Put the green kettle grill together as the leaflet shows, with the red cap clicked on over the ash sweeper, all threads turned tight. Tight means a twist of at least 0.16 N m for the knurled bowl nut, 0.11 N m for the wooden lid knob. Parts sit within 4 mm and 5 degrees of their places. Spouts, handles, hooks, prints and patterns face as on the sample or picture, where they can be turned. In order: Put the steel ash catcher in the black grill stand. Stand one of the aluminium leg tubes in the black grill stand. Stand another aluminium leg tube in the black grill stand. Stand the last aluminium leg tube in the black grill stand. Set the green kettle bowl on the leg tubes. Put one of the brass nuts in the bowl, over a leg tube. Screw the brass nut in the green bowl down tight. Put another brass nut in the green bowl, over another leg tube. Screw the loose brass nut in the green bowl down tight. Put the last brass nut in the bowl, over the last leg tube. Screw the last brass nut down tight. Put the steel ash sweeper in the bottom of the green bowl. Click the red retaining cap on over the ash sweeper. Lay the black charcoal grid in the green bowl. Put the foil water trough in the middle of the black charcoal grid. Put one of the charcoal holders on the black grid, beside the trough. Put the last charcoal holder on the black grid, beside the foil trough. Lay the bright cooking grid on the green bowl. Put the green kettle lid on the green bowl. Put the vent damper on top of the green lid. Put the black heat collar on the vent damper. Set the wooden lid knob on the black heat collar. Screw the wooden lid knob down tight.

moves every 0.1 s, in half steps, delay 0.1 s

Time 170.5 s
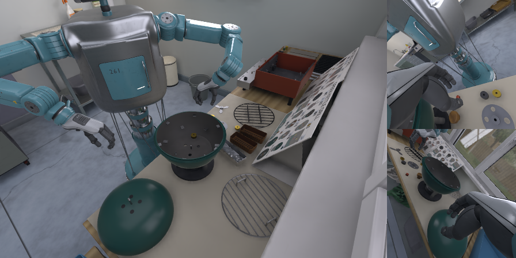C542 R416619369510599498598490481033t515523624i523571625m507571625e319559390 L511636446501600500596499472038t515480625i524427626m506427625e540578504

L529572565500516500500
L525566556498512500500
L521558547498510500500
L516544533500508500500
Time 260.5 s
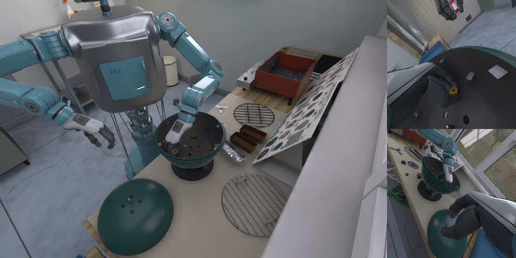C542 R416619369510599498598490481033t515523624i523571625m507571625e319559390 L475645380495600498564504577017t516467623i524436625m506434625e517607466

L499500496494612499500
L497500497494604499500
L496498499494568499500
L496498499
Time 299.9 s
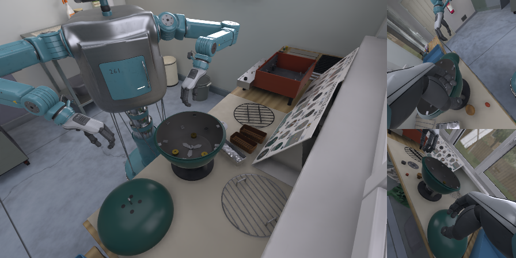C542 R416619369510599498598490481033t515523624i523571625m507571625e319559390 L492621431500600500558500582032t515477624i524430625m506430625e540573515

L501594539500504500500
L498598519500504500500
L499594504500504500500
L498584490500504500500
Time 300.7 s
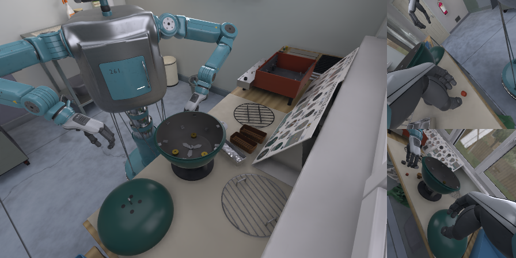C542 R416619369510599498598490481033t515523624i523571625m507571625e319559390 L491654435500600500562500579032t515477624i524430625m506430625e538584514

hold
L500500500
hold
hold
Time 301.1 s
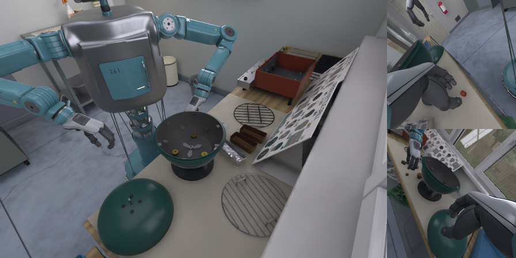C542 R416619369510599498598490481033t515523624i523571625m507571625e319559390 L491655435501600500562500579032t515477624i524430625m506430625e537585514

hold
L500504498
L499508496500502500500
L496514493
L494520491
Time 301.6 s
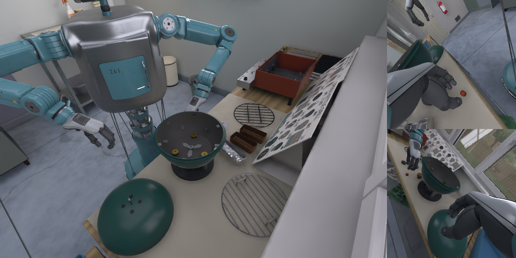C542 R416619369510599498598490481033t515523624i523571625m507571625e319559390 L491656434500600500562500578032t515477624i524430625m506430625e537586513

L493526489
L493530489500500502500
L494534491e494520485
L497538495e495518487
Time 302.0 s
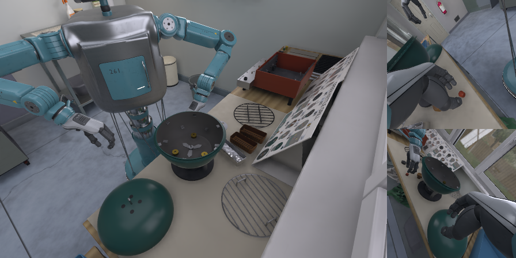C542 R416619369510599498598490481033t515523624i523571625m507571625e319559390 L490662432500600500562500578032t515477624i524430625m506430625e536591510

L499534496
L500530500
L498516500
L500506500
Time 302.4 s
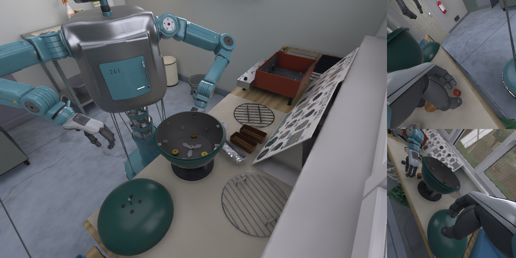C542 R416619369510599498598490481033t515523624i523571625m507571625e319559390 L489668432499600500562500578032t515477624i524430625m506430625e535594509

hold
Lt500497500i500503500m500503500
Lt500495500i500505500m500505500
Lt500495500i500505500m500505500
Lt500495500i500505500m500505500
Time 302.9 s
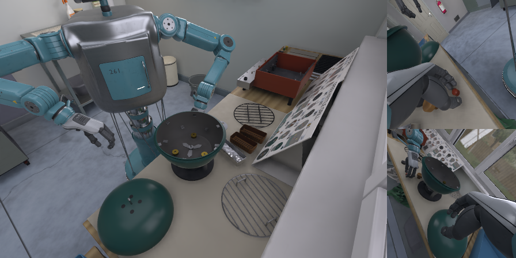C542 R416619369510599498598490481033t515523624i523571625m507571625e319559390 L489669432500600500562500578027t515475624i524432625m506432625e535594509

Lt500496500i500505500m500505500
Lt500496500i500505500m500505500
Lt500496500i500505500m500505500
Lt500496500i500505500m500505500
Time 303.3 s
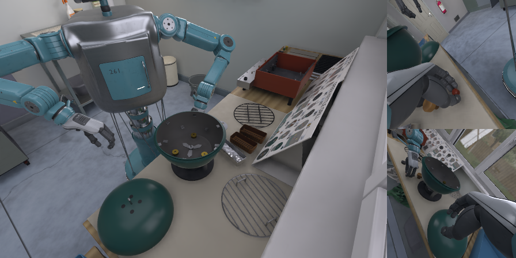C542 R416619369510599498598490481033t515523624i523571625m507571625e319559390 L489669432500600500562500578014t515469624i524439625m506439625e535594509

Lt500496500i500506500m500505500
Lt500499500i500501500m500501500
Lt501494498i499502498m500502498
Lt501488496i498504498m500504497
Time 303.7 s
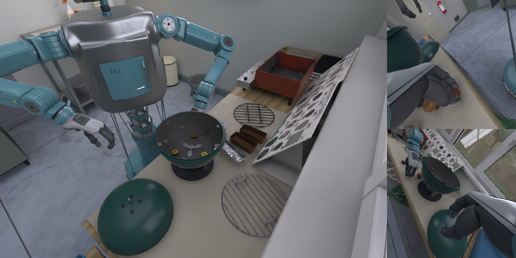C542 R416619369510599498598490481033t515523624i523571625m507571625e319559390 L489669432500600500562500578011t515468625i524442626m506442626e535594509

Lt501486495i498506497m500505497
Lt501488496
Li499508498m499506498
Li499507498
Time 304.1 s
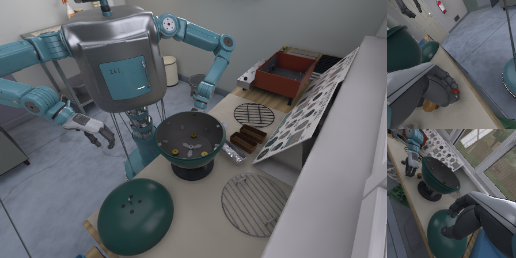C542 R416619369510599498598490481033t515523624i523571625m507571625e319559390 L489669432500600500562500578009t515466624i524442625m506442625e535594509

hold
hold
L500492500
L500482502
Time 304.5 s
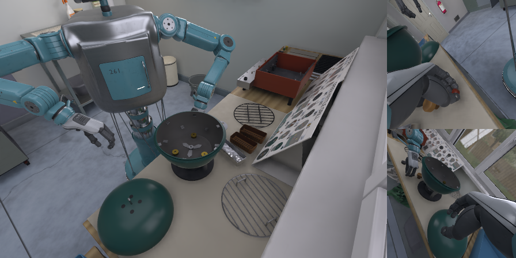C542 R416619369510599498598490481033t515523624i523571625m507571625e319559390 L489669432500600500562500578008t515466624i524442625m506443625e535594509

L500460508
L497440515
L495418524
L496402528
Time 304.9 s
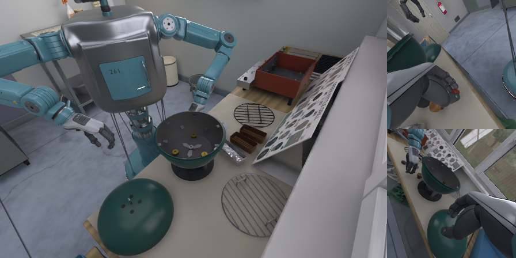C542 R416619369510599498598490481033t515523624i523571625m507571625e319559390 L489659434500600500562500578008t515466624i524442625m506443625e537586513

L497394521
L496392509
L497392488
L501396469
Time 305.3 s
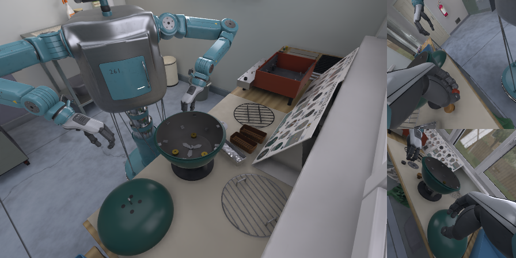C542 R416619369510599498598490481033t515523624i523571625m507571625e319559390 L488639437500600500562500578008t515466624i524442625m506443625e539576516

L503406448
L503420432
L503446415
L504474403e491540395
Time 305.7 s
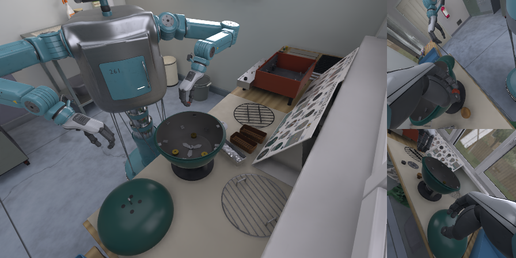C542 R416619369510599498598490481033t515523624i523571625m507571625e319559389 L489618426500600500562500578008t515466624i524442625m506443625e539581502

L506504398
L506526398
L505542405
L504550411t500489497
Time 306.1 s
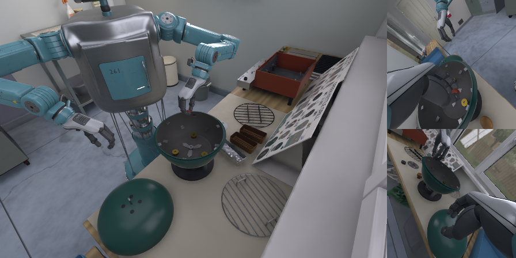C542 R416619369510599498598490481033t515523624i523571625m507571625e319559390 L490618407499600501563500578008t515466624i524442625m506443625e536587487

L505552423500498498500
L504550436
L504544454
L503532469
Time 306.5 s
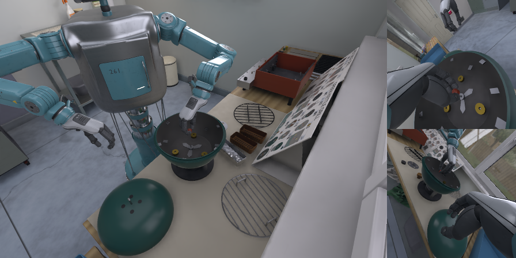C542 R416619369510599498598490481033t515523624i523571625m507571625e319559390 L490628391499600501562499578008t515466624i524442625m506443625e530593474

L502518483
L501508494
hold
L500502500
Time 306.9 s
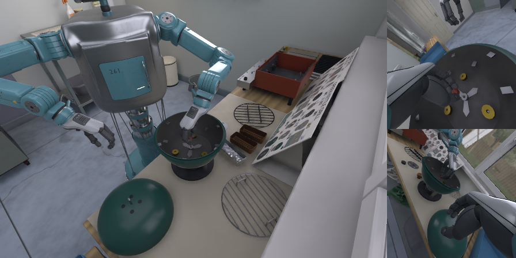C542 R416619369510599498598490481033t515523624i523571625m507571625e319559390 L491633386500600501562499578008t515466624i524442625m506443625e528595471

hold
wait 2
L500506500
L502514500
L502522500
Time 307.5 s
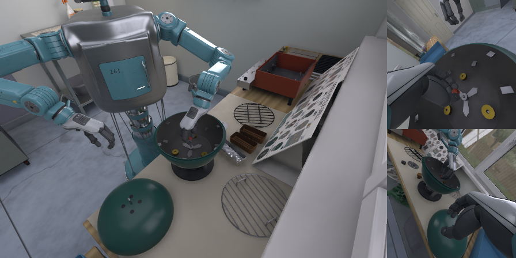C542 R416619369510599498598490481033t515523624i523571625m507571625e319559390 L490634386500600501562500579008t515466624i524442625m506443625e528595471

L500528500498500500500
L500530500
L500528502
L500520500
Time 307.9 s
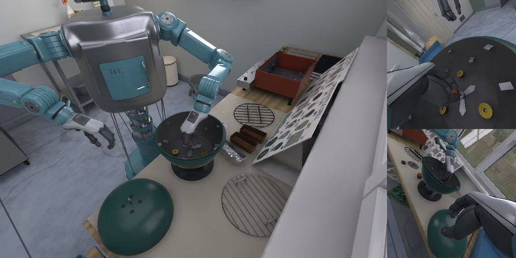C542 R416619369510599498598490481033t515523624i523571625m507571625e319559390 L491639386500600500562500579008t515466624i524442625m506443625e527597472

L500514500
L500508500
hold
hold
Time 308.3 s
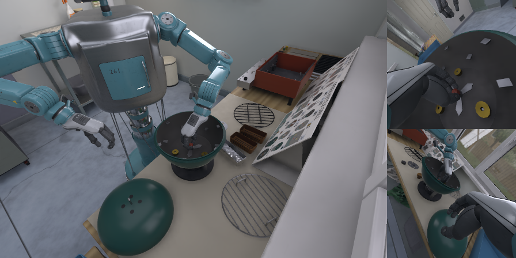C542 R416619369510599498598490481033t515523624i523571625m507571625e319559390 L491642386500600500562500578008t515466624i524442625m506443625e527599472

Lt500491497i499505498m500504498
Lt500497499i500502499m500501499
Lt500501500i500499500m500499500
Lt500501500i500498500m500499500
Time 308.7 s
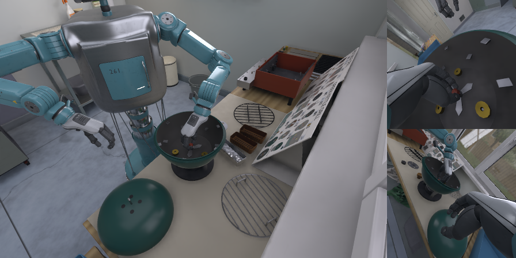C542 R416619369510599498598490481033t515523624i523571625m507571625e319559390 L491642386500600500562500579010t515467624i524442625m506442625e527599472

Lt500502500i500498500m500498500
Lt500502500i500498500m500498500
Lt500505500i500494500m500493500
hold
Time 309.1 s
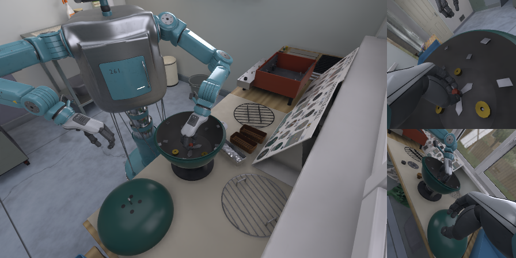C542 R416619369510599498598490481033t515523624i523571625m507571625e319559390 L491642386500600500562500579014t514469624i524439625m506440625e527599472

Lt501502500
Lm501499500
hold
L500498500
L500496500
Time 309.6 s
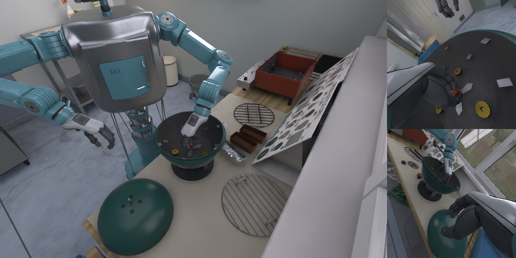C542 R416619369510599498598490481033t515523624i523571625m507571625e319559390 L491642386500600500562500579022t515472624i524434625m506434625e527599472

L500488498
L497482497
L491478490
L486480485
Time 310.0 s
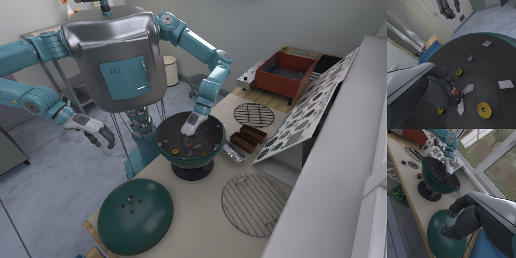C542 R416619369510599498598490481033t515523624i523571625m507571625e319559390 L490639386500600500562500579022t515472624i524434625m507434625e527598471

L485488481502500498500
L486500483
L491508488
L497512495
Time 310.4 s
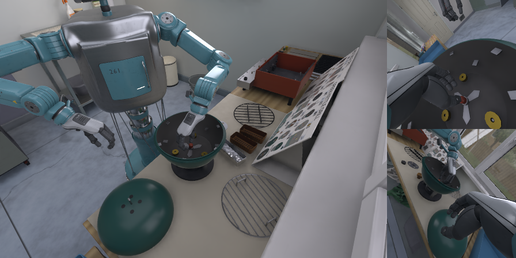C542 R416619369510599498598490481033t515523624i523571625m507571625e319559390 L487638382501600501562499578022t515472624i524434625m507434625e524597467

L500518500
L498520500
L500524502
L500526502
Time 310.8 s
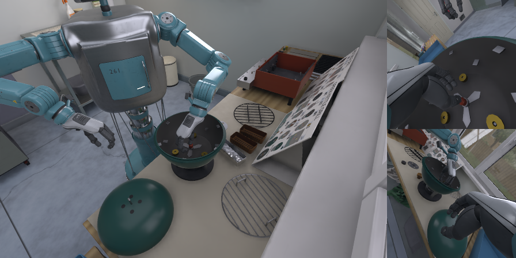C542 R416619369510599498598490481033t515523624i523571625m507571625e319559390 L487639381501600500562500579022t516472624i524434625m507434625e524598467

L500526502
Lt499501501
hold
hold
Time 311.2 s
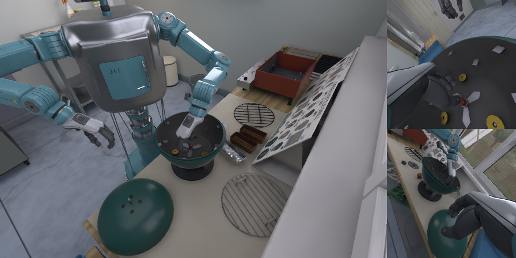C542 R416619369510599498598490481033t515523624i523571625m507571625e319559390 L487639381501600500562499579023t516472624i524434625m507434625e524598466

L503520503
L503514503
L505504505t499500501
L509494510
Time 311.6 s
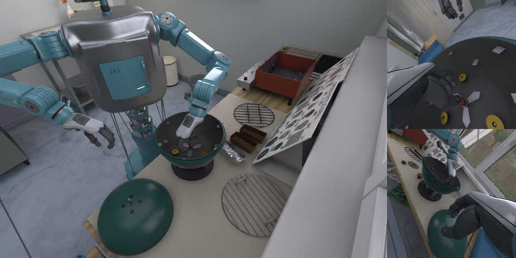C542 R416619369510599498598490481033t515523624i523571625m507571625e319559389 L487639382501600501562498579022t515471624i524434625m507434625e524598466

L512490518
L515490521t500501500
L514498517
L511508512
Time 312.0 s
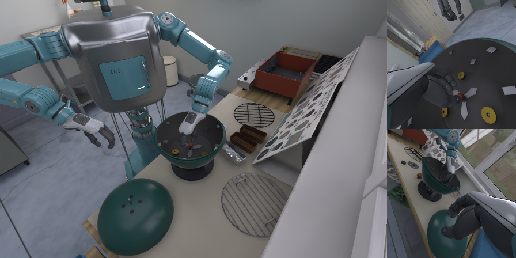C542 R416619369510599498598490481033t515523624i523571625m507571625e319559390 L490637385501600500562499579023t515472625i524434625m507434625e527597470

L505516505
L500520502
L500518500
L500514500e502498502
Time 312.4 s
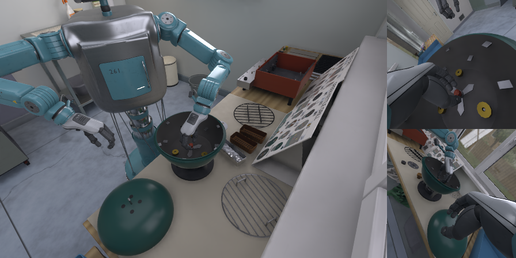C542 R416619369510599498598490481033t515523624i523571625m507571625e319559390 L491641386501600500562499579023t515472625i524434625m507434625e527598472

hold
hold
L500500500
Lt500493499i500505500m500505500
hold
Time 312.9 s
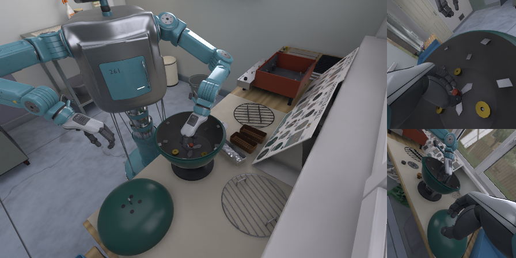C542 R416619369510599498598490481033t515523624i523571625m507571625e319559390 L491642386501600500562499579021t515471625i524435625m507435625e527598472

Lm500505500
Lt500496500i499505500m500505500
Lt500501500i500505500m500505500
Li500505500m500501500
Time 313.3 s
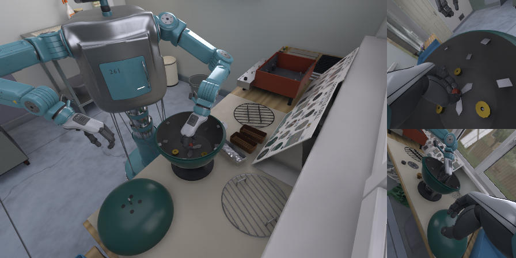C542 R416619369510599498598490481033t515523624i523571625m507571625e319559390 L491642386501600500562499579011t515467625i524441626m507441626e527598472

Lt501496499i500501500m500501499
Lt501494498i499499499
Lt501493499i499500499m500503499
hold
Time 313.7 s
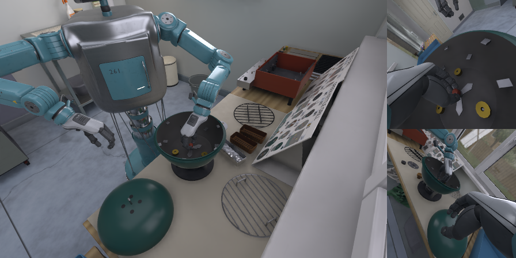C542 R416619369510599498598490481033t515523624i523571625m507571625e319559390 L491642386501600500562499579011t515466624i524440625m507441626e527598472

Li500503499
Lt500496499
hold
hold
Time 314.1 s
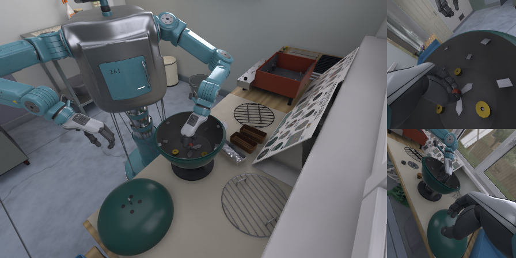C542 R416619369510599498598490481033t515523624i523571625m507571625e319559390 L491642386501600500562499579010t515466625i524441625m507441626e527598472

L500498500
hold
L500494500
L500494500
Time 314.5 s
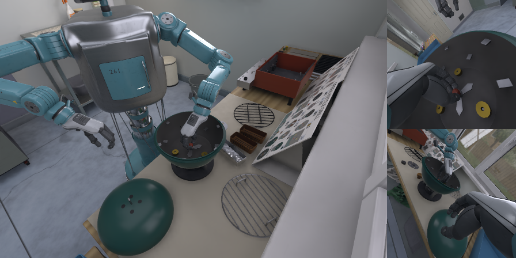C542 R416619369510599498598490481033t515523624i523571625m507571625e319559390 L491642386501600501562499579010t515467625i524441625m507441626e527598472

L500494500
hold
L500498500
hold
hold
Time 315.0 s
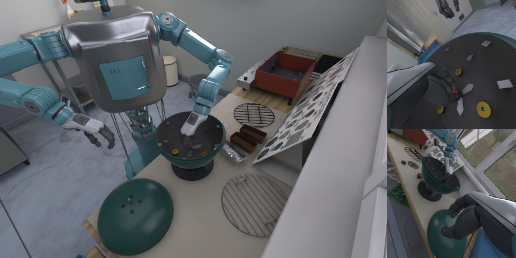C542 R416619369510599498598490481033t515523624i523571625m507571625e319559390 L491640386501600500562499579010t515467625i524441625m507441626e527597471

L500502500
L500504500
L500506500
L500506500
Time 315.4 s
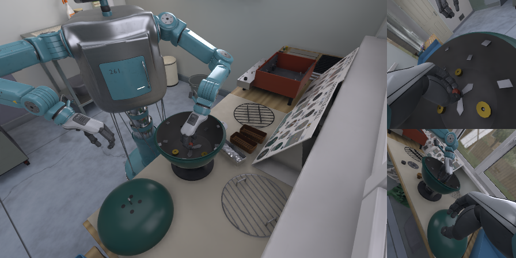C542 R416619369510599498598490481033t515523624i523571625m507571625e319559390 L491641386501600500562499579010t515467625i524441625m507441626e527597472

hold
hold
hold
Lt500498499i500501500m500501499
Lt501500500i500501500m500501500
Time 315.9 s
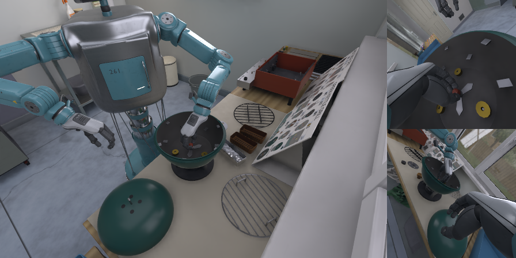C542 R416619369510599498598490481033t515523624i523571625m507571625e319559390 L491642386501600500562499579010t515467625i524441625m507441626e527598472

Lt500501500i500499500m500499500
Lt500502500i500498500m500498500
Lt500502500i500497500m500497500
Lt500503500i500497500m500497500
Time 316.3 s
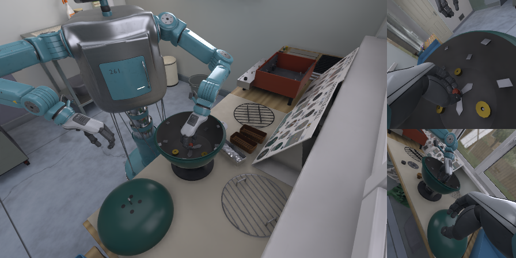C542 R416619369510599498598490481033t515523624i523571625m507571625e319559390 L491642386501600500562499579014t515469625i525439625m507439626e527598472

Lt500504500i500496500m500494500
Li499496500
Lm500497500
hold
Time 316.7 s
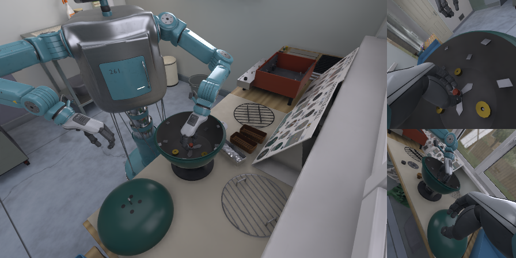C542 R416619369510599498598490481033t515523624i523571625m507571625e319559390 L491642386501600500562499579023t515472625i524435625m507434626e527598472

hold
L500498500
L500492498
L498486498
L494482493
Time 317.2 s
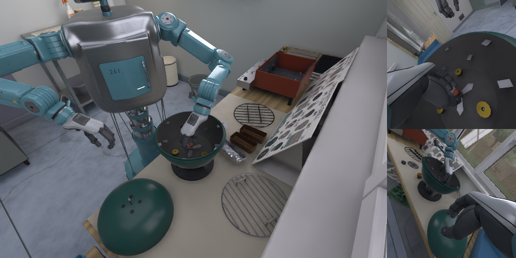C542 R416619369510599498598490481033t515523624i523571625m507571625e319559390 L491640386501600500562499578023t515473625i524434625m507434626e527597471

L489480486
L485486481
L485496481
L489504486
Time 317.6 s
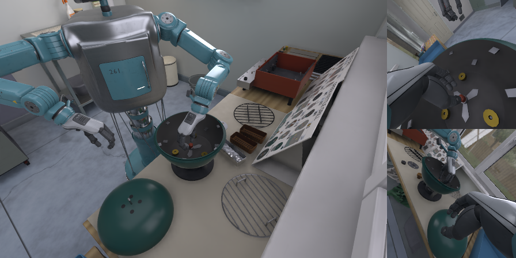C542 R416619369510599498598490481033t515523624i523571625m507571625e319559390 L488637383501600501562499579023t515473625i524434625m507434626e525597467

L494510493
L500516498
L500522500
L498524502t500499500
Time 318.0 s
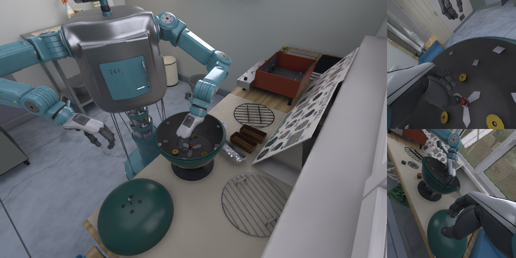C542 R416619369510599498598490481033t515523624i523571625m507571625e319559390 L487639381501600500562500579024t515473624i524434625m507434626e524597467

L500530502
L500532502
hold
hold
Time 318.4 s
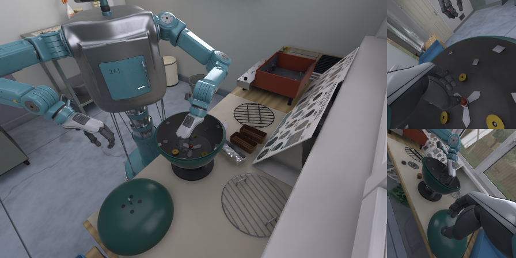C542 R416619369510599498598490481033t515523624i523571625m507571625e319559390 L487639381501600500562499579024t515473624i524434625m507434626e524597466

hold
L500526502
L500520502t500498500
L501508506
L504496509
L509490514
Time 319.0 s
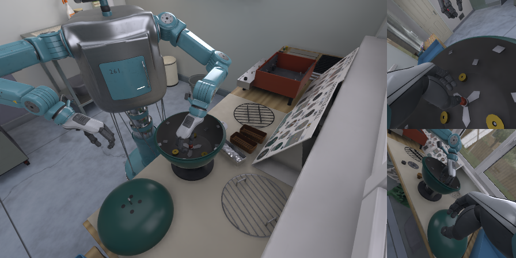C542 R416619369510599498598490481033t515523624i523571625m507571625e319559389 L487639382501600501562498579022t515471624i524434625m507434626e525597467

L515486519
L515494519t500501500
L511504514
L508514506
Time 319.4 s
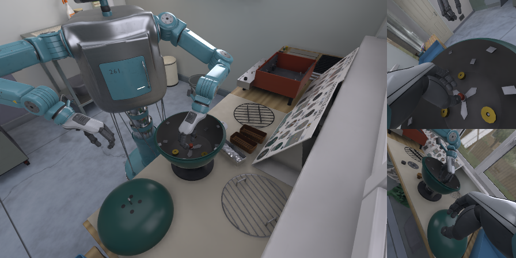C542 R416619369510599498598490481033t515523624i523571625m507571625e319559390 L490638385501600500562499579022t515471624i524434625m507434626e527597471

L503520503
L500520502
L500514500
L500508498
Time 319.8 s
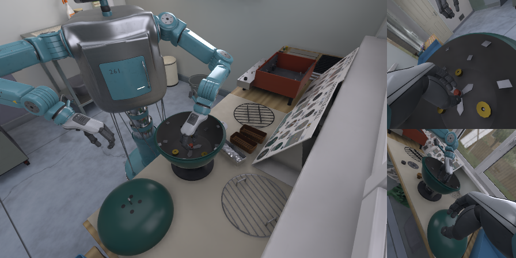C542 R416619369510599498598490481033t515523624i523571625m507571625e319559390 L491641386501600500562499579023t515472624i524434625m507434626e527598472

hold
hold
Lt500498500i500502500m500504499
Lt500496500i500505500m500506499
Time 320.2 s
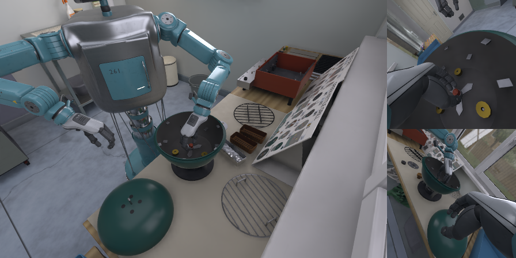C542 R416619369510599498598490481033t515523624i523571625m507571625e319559390 L491642386501600500562499579022t515472624i524435625m507435626e527598472

Lt500496500m500506500
Lt500496500i500505500m500505500
Lt500496500i500505500m500505500
Lt500496500i500505500m500503500
